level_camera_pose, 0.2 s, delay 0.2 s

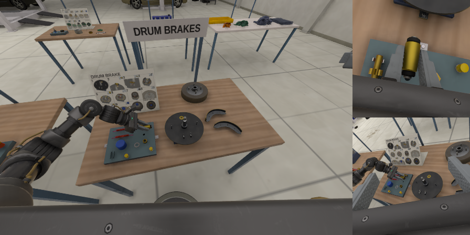R 335 103 225, -67 29 69, 74 23 63, 110. L -176 578 395, 68 72 14, 20 0 -98, 23. Base. Head -1 51. Camera 643, 0 78 63, 100 0 0
R584526306433529569574523563110 L456645349568572514520500402023 B500500500 E500500

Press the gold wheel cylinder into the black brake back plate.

L478638359568572514520500402001
